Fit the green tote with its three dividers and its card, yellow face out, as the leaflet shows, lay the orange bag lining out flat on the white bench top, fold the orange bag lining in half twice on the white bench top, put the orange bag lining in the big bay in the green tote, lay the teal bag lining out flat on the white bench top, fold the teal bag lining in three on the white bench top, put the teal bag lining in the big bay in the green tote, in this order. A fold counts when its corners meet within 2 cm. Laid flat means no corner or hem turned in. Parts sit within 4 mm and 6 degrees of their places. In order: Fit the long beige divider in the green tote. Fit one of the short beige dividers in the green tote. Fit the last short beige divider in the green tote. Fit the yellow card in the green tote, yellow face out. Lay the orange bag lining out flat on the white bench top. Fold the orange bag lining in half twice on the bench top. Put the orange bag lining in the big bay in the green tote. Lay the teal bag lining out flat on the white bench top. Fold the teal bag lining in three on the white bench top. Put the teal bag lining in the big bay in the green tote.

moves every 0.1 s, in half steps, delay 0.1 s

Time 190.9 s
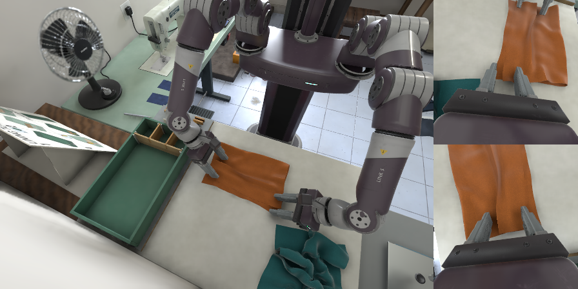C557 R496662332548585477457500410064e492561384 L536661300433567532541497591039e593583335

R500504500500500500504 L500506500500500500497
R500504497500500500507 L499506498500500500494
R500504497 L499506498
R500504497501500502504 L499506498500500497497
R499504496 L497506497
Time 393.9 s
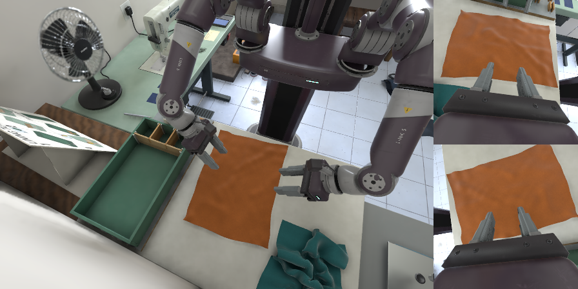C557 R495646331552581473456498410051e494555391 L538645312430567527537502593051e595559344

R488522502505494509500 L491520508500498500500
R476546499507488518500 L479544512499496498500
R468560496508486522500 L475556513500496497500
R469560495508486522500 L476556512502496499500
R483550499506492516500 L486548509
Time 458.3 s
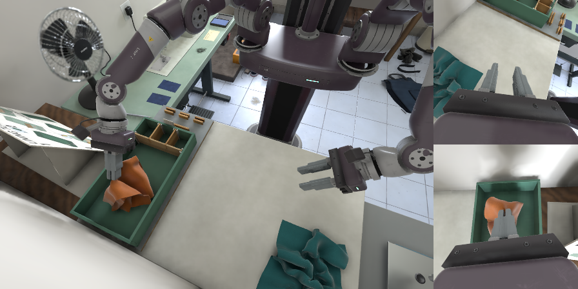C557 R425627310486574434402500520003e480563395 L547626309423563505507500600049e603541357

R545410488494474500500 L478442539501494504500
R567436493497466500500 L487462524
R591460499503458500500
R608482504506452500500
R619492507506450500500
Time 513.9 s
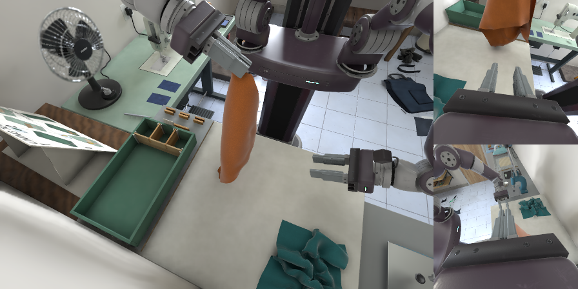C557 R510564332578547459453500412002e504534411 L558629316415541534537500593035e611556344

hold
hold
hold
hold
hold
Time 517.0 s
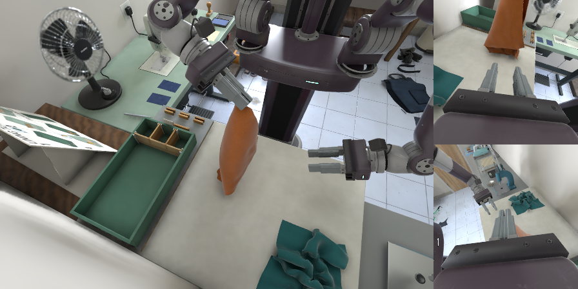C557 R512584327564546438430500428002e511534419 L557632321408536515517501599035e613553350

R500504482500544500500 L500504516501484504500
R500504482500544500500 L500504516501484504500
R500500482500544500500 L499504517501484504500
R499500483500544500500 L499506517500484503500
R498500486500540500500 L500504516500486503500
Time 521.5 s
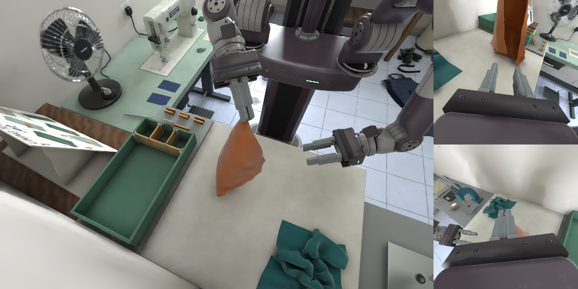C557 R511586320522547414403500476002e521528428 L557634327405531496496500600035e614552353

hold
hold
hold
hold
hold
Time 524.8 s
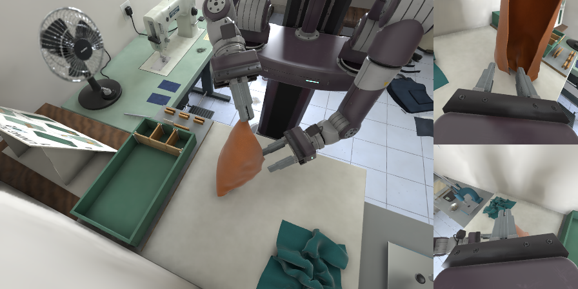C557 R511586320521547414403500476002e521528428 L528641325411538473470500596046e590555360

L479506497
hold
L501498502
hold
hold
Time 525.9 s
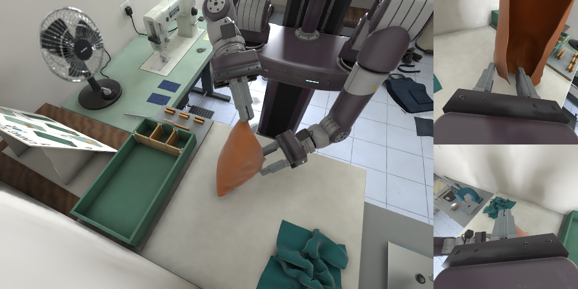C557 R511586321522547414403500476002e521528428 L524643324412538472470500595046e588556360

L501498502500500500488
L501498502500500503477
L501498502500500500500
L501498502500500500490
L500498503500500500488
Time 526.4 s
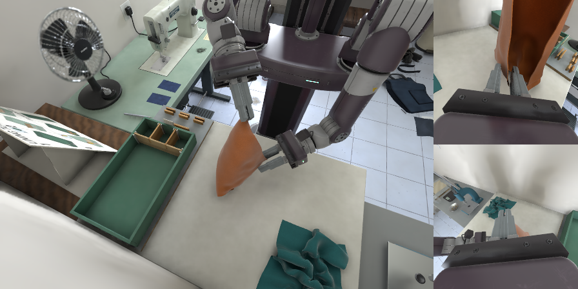C557 R511586320522547414403500476002e521528428 L524643324411537472470500595013e588556360

L500498503500500500487
hold
L503496500
hold
L501496502
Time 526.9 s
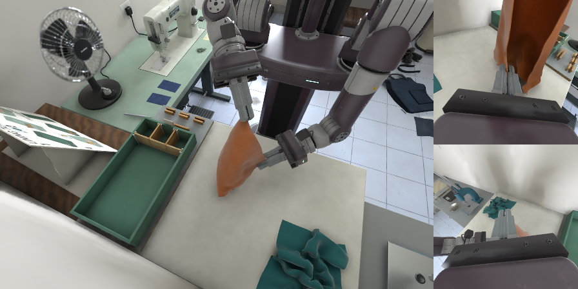C557 R511586321522547414403500476002e521528428 L524642324411537472470500596006e588556360

hold
hold
hold
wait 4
R492488525498490501500 L517468496502512493500
R484478550497480500500 L536438490503522487500
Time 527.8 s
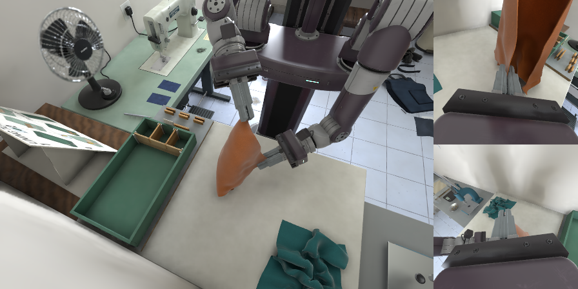C557 R511585321522547414403500475002e521527429 L524642324411538473471500596006e589554360

R479470559497474500500 L545424491503528485500
R478470558499472498500 L543422495503528485500
R479472549499470498500 L540416498503526482500
R481472542499468498500 L539408503502526480500
R481472540497466497500 L536402509499524480500
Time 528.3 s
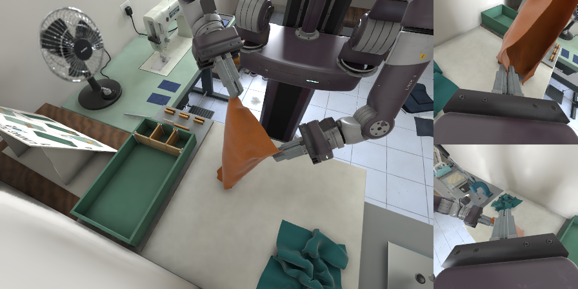C557 R505578335542544421412500453002e518525431 L535621322414550494494500600006e600535366

R481470540497466497500 L534400513499524480500
R484470540497466497500 L533400517500524479500
R488470539497466500500 L531402518500524479500
R492474538499466498500 L525404521498524479500
R495476538499468498500 L522406523496522480500
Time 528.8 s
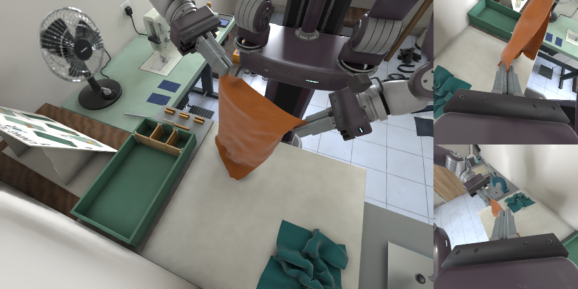C557 R501571344564542436429499430002e510525427 L543596326425565510514501599006e605523377

R497478537499468498500 L519408526496522480500
R500478537499468498500 L519408529495522478500
R501478538500468497500 L519406529495522478500
R501480536500470497500 L518412527496520480500
R501486523499480498500 L511444517500514487500
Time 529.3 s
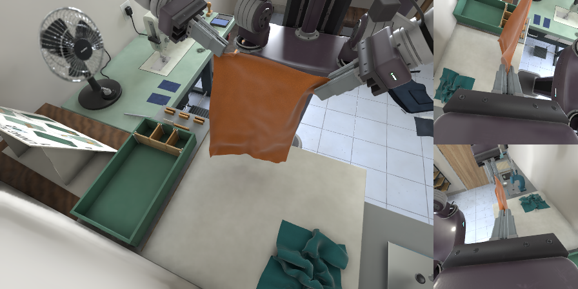C557 R500566354579541455451500413002e504527423 L548572332441579519533501594006e606518385

L506478508
R503498503
hold
hold
hold
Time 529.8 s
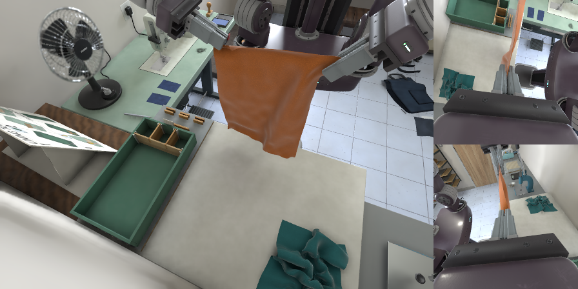C557 R500565355582540460456500410002e503527422 L549567334446581522537499593006e606518384

hold
hold
hold
hold
hold
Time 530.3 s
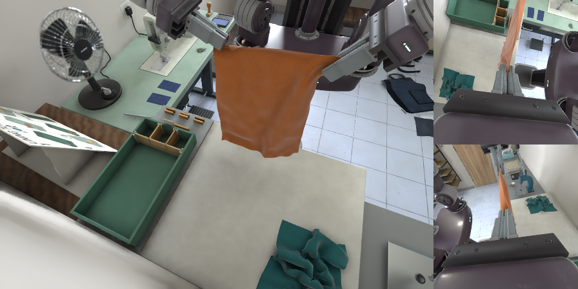C557 R500565355582540460456500410002e503527422 L548567334446581522537499593006e606518384

hold
hold
hold
hold
hold
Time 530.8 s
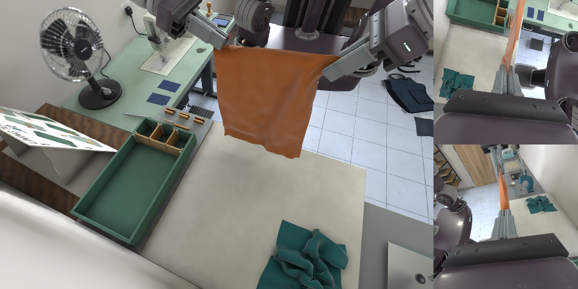C557 R500565355582540460456500410002e503527422 L548567334446581522537499593006e606518384

hold
hold
hold
hold
hold
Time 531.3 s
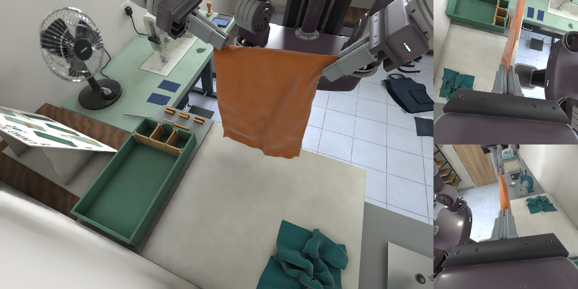C557 R500565355582540460456500410002e503527422 L548567334446581522537499593006e606518384

hold
hold
hold
hold
hold
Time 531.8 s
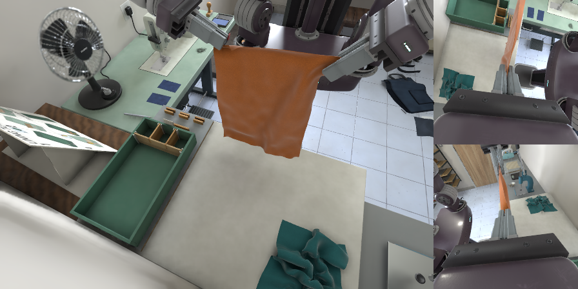C557 R500565355582540460456500410002e503527422 L548567334446581522537499593006e606518384

hold
hold
hold
hold
hold
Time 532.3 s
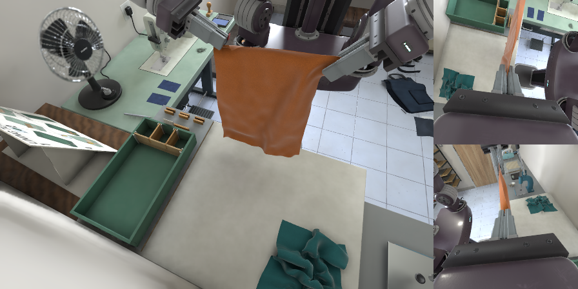C557 R500565355582540460456500410002e503527422 L548567334446581522537499593006e606518384

hold
hold
hold
hold
hold
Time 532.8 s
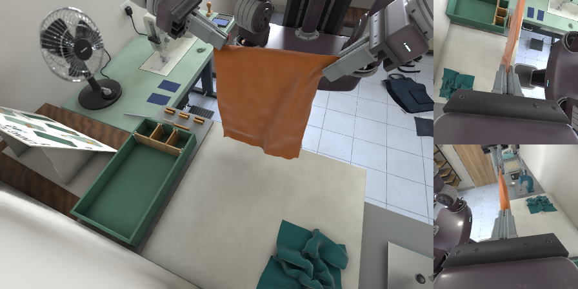C557 R500565355582540460456500410002e503527422 L548567334446581522537499593006e606518384

hold
hold
hold
hold
hold
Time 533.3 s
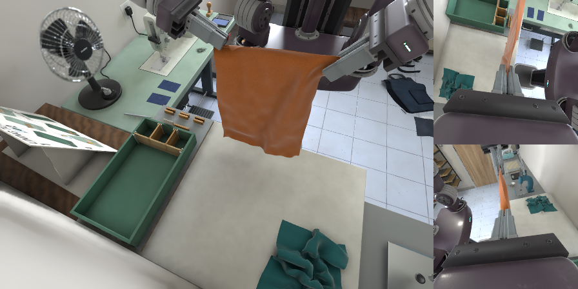C557 R500565355582540460456500410002e503527422 L548567334446581522537499593006e606518384

hold
hold
hold
hold
hold
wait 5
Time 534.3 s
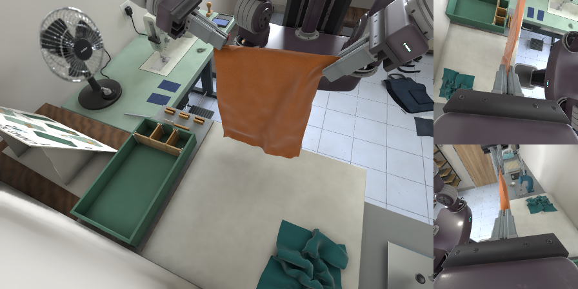C557 R500565355582540460456500410002e503527422 L548567334446581522537499593006e606518384

hold
hold
hold
hold
hold
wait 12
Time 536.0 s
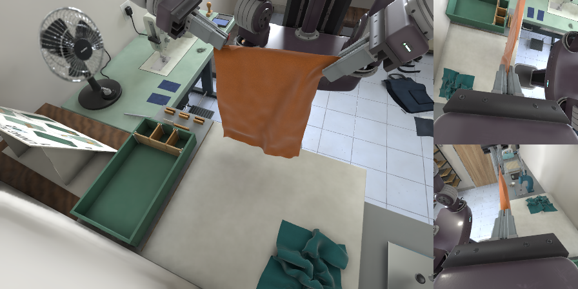C557 R500565355582540460456500410002e503527422 L548568334446581522537499593006e606518384

hold
hold
hold
hold
hold
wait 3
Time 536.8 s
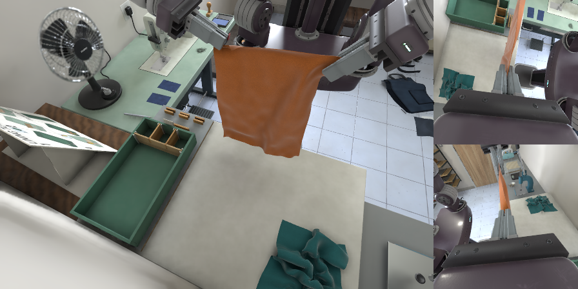C557 R500565355582540460456500410002e503527422 L548568334446581522537499593006e606518384

hold
hold
hold
hold
hold
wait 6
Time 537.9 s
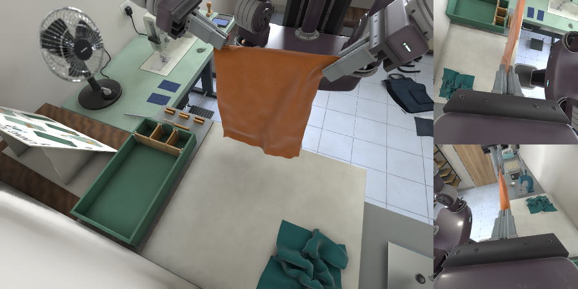C557 R500565355582540460456500410002e503527422 L548568334446581522537499593006e606518384

hold
hold
hold
hold
hold
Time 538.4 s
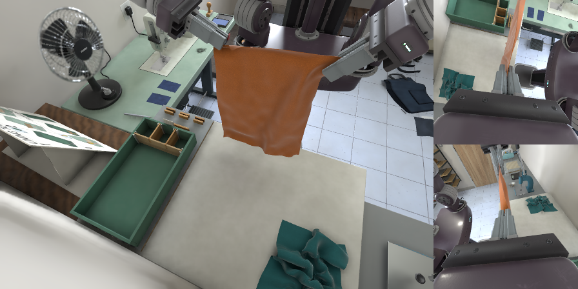C557 R500565355582540460456500410002e503527422 L548568334446581522537499593006e606518384

hold
hold
hold
hold
hold
hold
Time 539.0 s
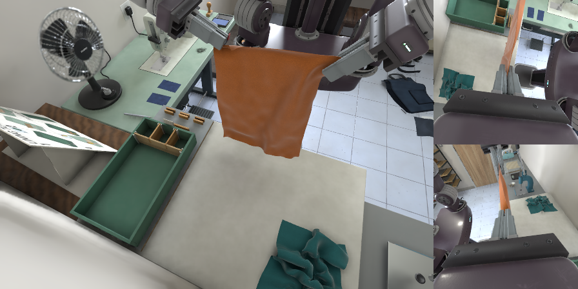C557 R500565355582540460456500410002e503527422 L548568334446581522537499593006e606518384

hold
hold
hold
hold
hold
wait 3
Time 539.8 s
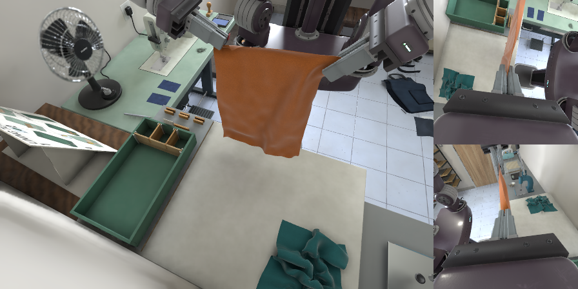C557 R500565355582540460456500410002e503527422 L548568334446581522537499593006e606518384

hold
hold
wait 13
R513506531501500504500 L514500530497500497500
R525512558504500507500 L525504558498500494500
R532512575506498510500 L532504575496500493500
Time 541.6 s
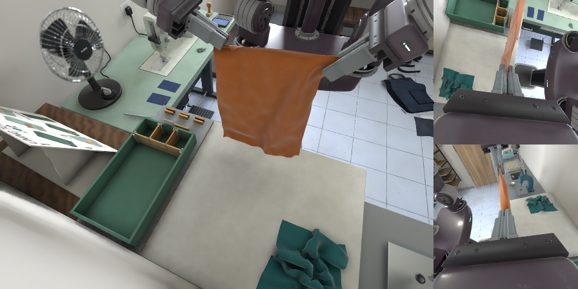C557 R502566358581541459455500410002e507525427 L550568337447582521537500593006e608516390

R531514574505498512500 L532504572496502493500
R525522560506498510500 L526512559498502491500
R516530541506498508500 L519522541499500493500
R504542515 L507538515499500496500
R494552490 L497550490
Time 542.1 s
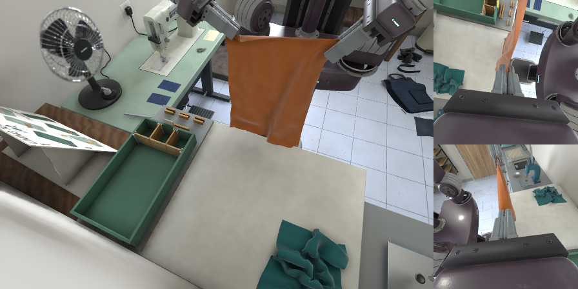C557 R508572373578549461456500410002e514524434 L556572352451585519537500593006e612515402

R483556462501502504500 L485556463
R476556444502504506500 L476554444
R472558435504508507500 L473556434
R470562431503512510500 L472560432498498501500
R470566431506514513500 L472566432498496501500
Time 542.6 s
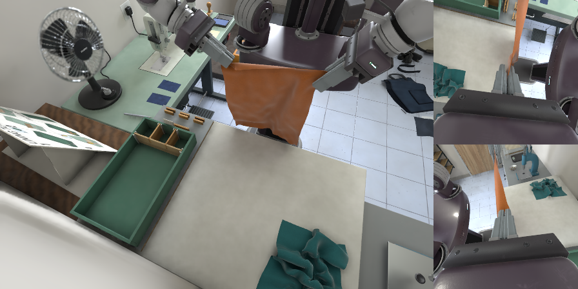C557 R503587361575553461453501412002e505529424 L550587340453586520537499593006e605519386

R472570432506516513500 L473570434498496501500
R473572434506516513500 L473574434498494501500
R473574434506516513500 L473574434498494501500
R473574434507516515500 L472572435498494501500
R473574434507516515500 L472572435498494501500
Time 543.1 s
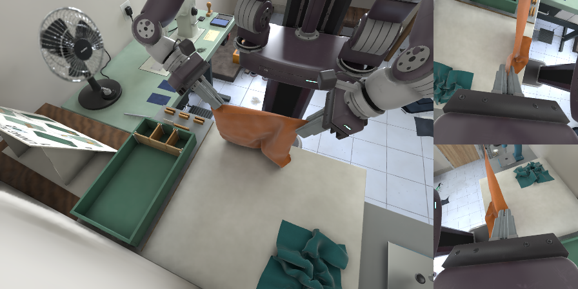C557 R495606343565563456443501418002e498538411 L543606322452586519534499594006e596530367

R473572434509518514500 L472572435496492501500
R473570434509518514500 L474572435496492501500
R474568435510520515500 L474568438498490501500
R473568437511522517500 L474566438498488501500
R474566438513522515500 L473566439498486501500
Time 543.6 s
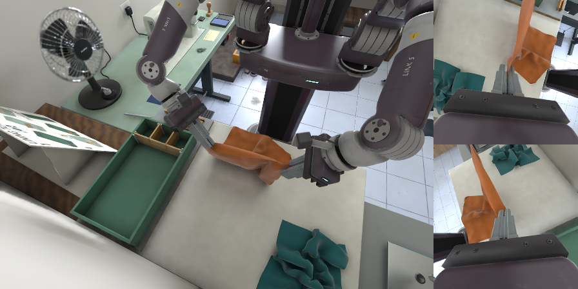C557 R488626326550574455432502427002e495549398 L535625305451586515528499596006e589546351

R476566437513522515500 L473566439497486503500
R474566435513522515500 L473566439497486503500
R476564437513522515500 L474564438498486501500
R477560441510522512500 L475562443498484501500
R479554447507520512500 L477556448498484501500
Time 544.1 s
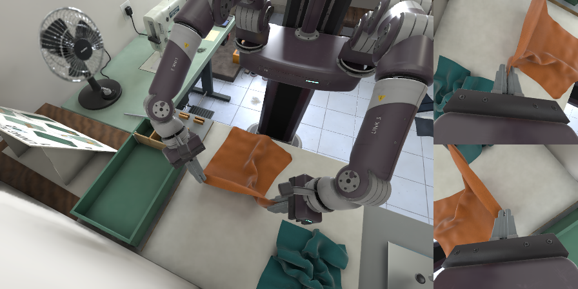C557 R481644309533585458420502440002e494563384 L528643289450586510516499599006e584566340

R481548456506518508500 L478550456497484503500
R482544460505518506500 L482544460496484501500
R483544462505518506500 L483542462497484500500
R486540465504516505500 L486540465498484501500
R492524478503510503500 L492524478
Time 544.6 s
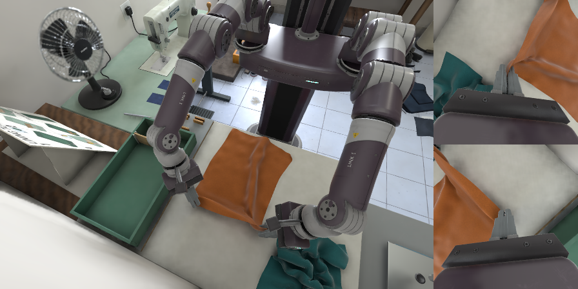C557 R476657298521589461412501453002e493579376 L523656278449586502503499600006e581585335

R496506493 L498508491
L501496502
hold
R501496502
hold
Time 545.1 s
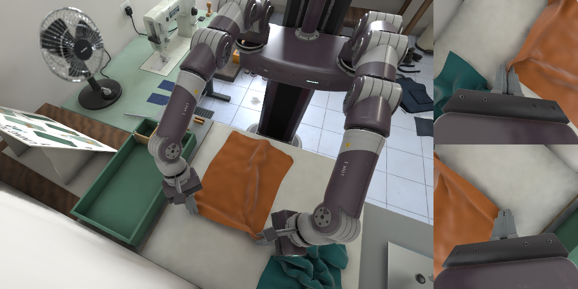C557 R475659296520590461410500456002e493581375 L522658275448586500500500600006e581588335

R503498500
hold
R504496502
hold
hold
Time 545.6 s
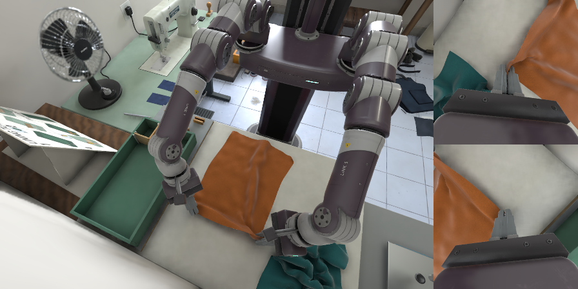C557 R475659295520590461410500456002e494581375 L522658275448586500500500600006e581588335

hold
hold
hold
hold
hold
hold
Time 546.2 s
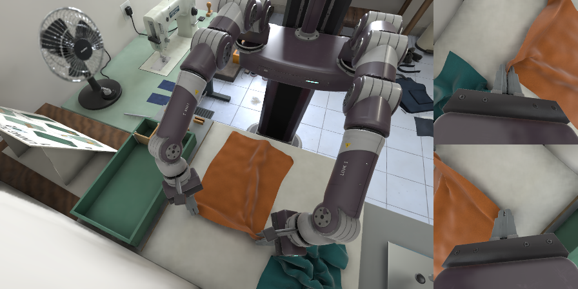C557 R475659295520590461410500456002e494581375 L522658275448586500500500600006e581588335

hold
hold
hold
hold
hold
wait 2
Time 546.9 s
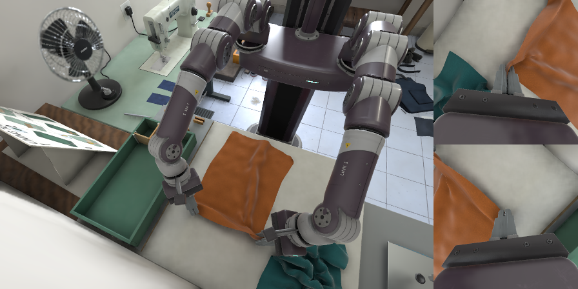C557 R475659295520590461410500456002e494581375 L522658275448586500500500600006e581588335

hold
hold
hold
hold
hold
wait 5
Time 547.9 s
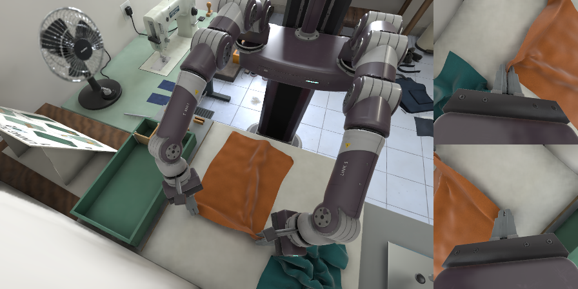C557 R475659295520590461410500456002e494581375 L522658275448586500500500600006e581588335

hold
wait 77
R498500494500504500516 L498500494500490500511
R494504484500508500524 L493504485500482500520
R492506478500510500500 L489506478500478500500
R491504471498512501500 L485504473500474500500
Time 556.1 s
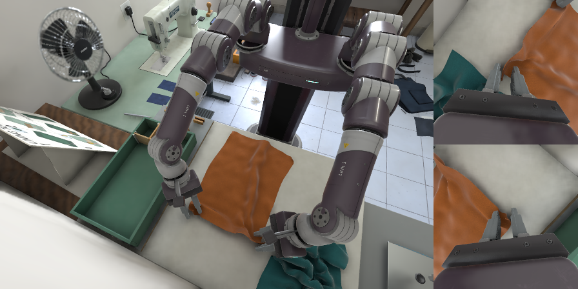C557 R474660293518590460409501459026e494585373 L521659273449586496492500600026e580591335

R490498469498514501500 L484496469498468501500
R491490471497514500500 L485488473497464505500
R496468485496510498500 L493468485497474505500
R503448503493502498493 L503446503497488505492
R510440531490492498500 L517440530498504507500
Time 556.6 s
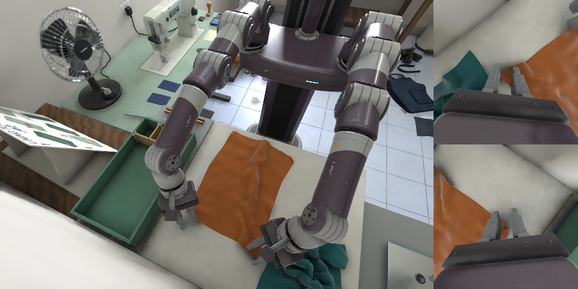C557 R472656286515589457405501469025e494588372 L517656266449584483468500595026e578586336

R522446557489482496491 L529446554498514510492
R526452575488476495500 L538452570497522513500
R528456583489474493491 L543456579499526514490
R530458585489472493500 L544460580499528514500
R527462579489474493500 L540464576499528514500
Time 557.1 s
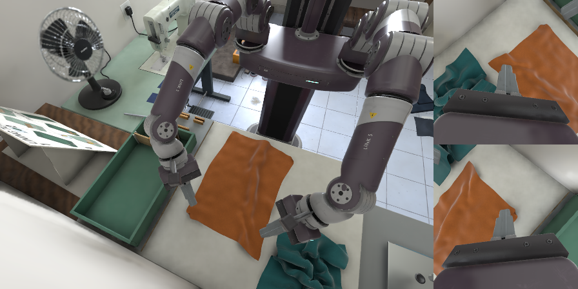C557 R478644302526583451412500453000e494562385 L526643281438578489482500598000e587561343

R517476551493482495500 L526476549499520508500
R510492521
L500500503
hold
hold
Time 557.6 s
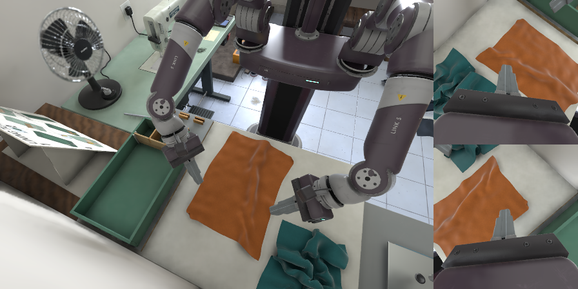C557 R481640310533580451417500444000e494558389 L530639289434575495493500600000e590557345

R501496504
R500496506 L502496506
R500496506
L503498503
hold
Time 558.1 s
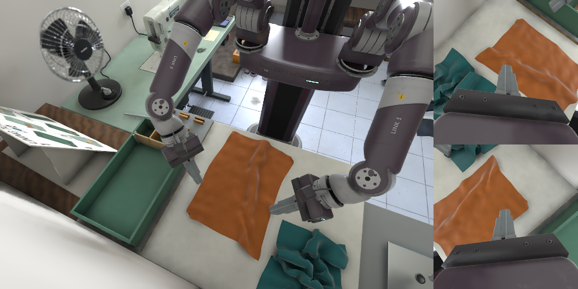C557 R480640311533581451417500444000e494558390 L530639289434575495493500600000e590557345

hold
hold
R518512527505482506517 L501512526501520504517
R534526550509462511534 L500526550502540509534
R542532559513454512500 L503532560502548512500
R540534560513454512517 L503532560502550512520
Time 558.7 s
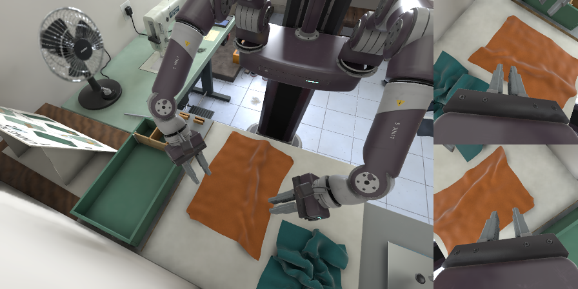C557 R485643317537584460428498431034e495558390 L530643296431572508511500599034e591561343

R539534562513454512500 L503532560503550510500
R536530558512456511500 L505530556503546510500
R522518539508472509500 L504518536502530506500
R510506518503488503500 L503504516
R504498505
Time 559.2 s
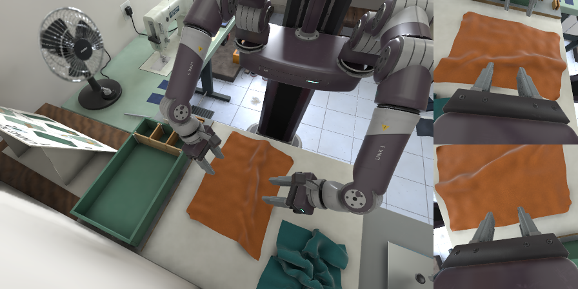C557 R493651329538590480454500411051e498557389 L531650307433567533545500589051e589569340

hold
hold
hold
R500500500 L500500500
R502500499 L499502498
hold
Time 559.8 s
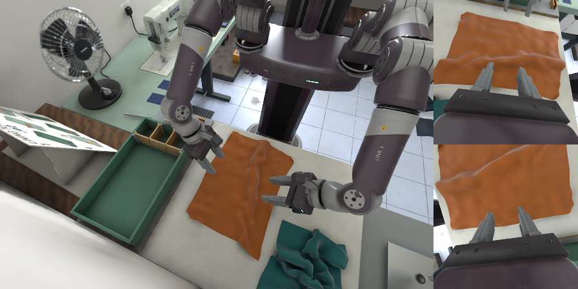C557 R493651329539590481455500411051e498558389 L530650307433567534545500589051e589570339

hold
hold
R501514504 L501512502
R502532506 L502526499498500501500
R502540506498500501500 L499534496
